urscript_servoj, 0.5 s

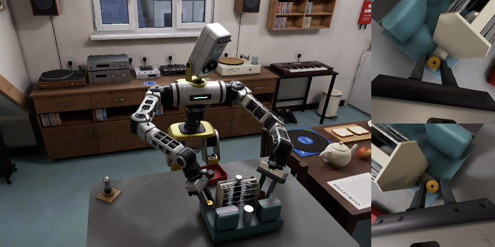R joints 88 25 -96 62 -80 54 -17, 635 -100 77, 32 38 -87, 77 -64 1, 32. L joints 67 25 -53 61 -105 77 -34, 626 138 75, 25 -43 -87, -86 -51 0, 33. Torso joints 411. Base. Camera 1403 -371 856, -86 20 -47, 21 98 1
servoj([1.5360, 0.4437, -1.6801, 1.0791, -1.3966, 0.9445, -0.3001]) # right
rq_move(180) # right
servoj([1.1743, 0.4399, -0.9267, 1.0600, -1.8311, 1.3360, -0.5943]) # left
rq_move(178) # left
set_torso([0.411])
set_base([0.000, 0.000, 0.0000])

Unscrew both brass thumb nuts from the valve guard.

servoj([1.5659, 0.4568, -1.7335, 1.1560, -1.4864, 0.8923, -0.0446]) # right
rq_move(255) # right
servoj([1.2090, 0.4104, -0.9339, 0.9573, -1.7596, 1.3753, -0.8011]) # left
rq_move(255) # left
set_base([0.000, 0.000, 0.0003])
